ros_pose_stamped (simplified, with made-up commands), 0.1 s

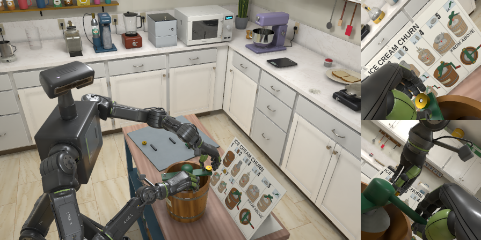R 524 -117 1038, 59 38 -71, 60 38 71, 7, tips 15 35 124, 21 60 125, 4 54 126, -12 52 122, -28 54 110. L 601 -4 1032, 0 0 -100, -97 -25 0, 32, tips 13 -24 124, 21 -71 125, 4 -70 125, -12 -71 122, -27 -73 110. Base. Camera 489 -1048 1946, -1 84 -54, 100 3 1
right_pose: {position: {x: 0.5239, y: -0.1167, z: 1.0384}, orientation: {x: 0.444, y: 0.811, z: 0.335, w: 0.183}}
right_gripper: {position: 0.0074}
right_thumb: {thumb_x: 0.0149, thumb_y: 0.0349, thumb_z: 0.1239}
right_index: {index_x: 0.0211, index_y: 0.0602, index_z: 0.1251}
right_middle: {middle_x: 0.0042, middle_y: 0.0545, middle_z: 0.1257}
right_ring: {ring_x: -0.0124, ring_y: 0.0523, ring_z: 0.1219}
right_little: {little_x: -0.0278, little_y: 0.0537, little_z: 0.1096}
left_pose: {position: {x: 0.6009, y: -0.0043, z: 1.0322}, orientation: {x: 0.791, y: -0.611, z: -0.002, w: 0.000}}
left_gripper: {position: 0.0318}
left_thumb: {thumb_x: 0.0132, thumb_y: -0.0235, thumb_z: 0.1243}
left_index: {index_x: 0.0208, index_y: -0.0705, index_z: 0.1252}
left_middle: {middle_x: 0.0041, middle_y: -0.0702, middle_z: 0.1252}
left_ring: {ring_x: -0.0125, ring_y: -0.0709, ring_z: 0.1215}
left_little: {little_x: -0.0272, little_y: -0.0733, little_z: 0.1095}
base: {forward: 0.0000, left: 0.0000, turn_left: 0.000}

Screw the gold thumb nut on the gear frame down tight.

right_pose: {position: {x: 0.5231, y: -0.1165, z: 1.0394}, orientation: {x: 0.442, y: 0.812, z: 0.334, w: 0.183}}
right_gripper: {position: 0.0000}
right_thumb: {thumb_x: 0.0146, thumb_y: 0.0523, thumb_z: 0.1174}
right_index: {index_x: 0.0204, index_y: 0.0491, index_z: 0.1215}
right_middle: {middle_x: 0.0043, middle_y: 0.0492, middle_z: 0.1230}
right_ring: {ring_x: -0.0124, ring_y: 0.0525, ring_z: 0.1219}
right_little: {little_x: -0.0277, little_y: 0.0546, little_z: 0.1096}
left_pose: {position: {x: 0.6013, y: -0.0035, z: 1.0330}, orientation: {x: 0.830, y: -0.558, z: -0.003, w: 0.000}}
left_gripper: {position: 0.0321}
left_thumb: {thumb_x: 0.0146, thumb_y: -0.0236, thumb_z: 0.1243}
left_index: {index_x: 0.0208, index_y: -0.0706, index_z: 0.1251}
left_middle: {middle_x: 0.0038, middle_y: -0.0700, middle_z: 0.1250}
left_ring: {ring_x: -0.0125, ring_y: -0.0705, ring_z: 0.1222}
left_little: {little_x: -0.0281, little_y: -0.0733, little_z: 0.1095}
base: {forward: 0.0000, left: -0.0002, turn_left: 0.000}
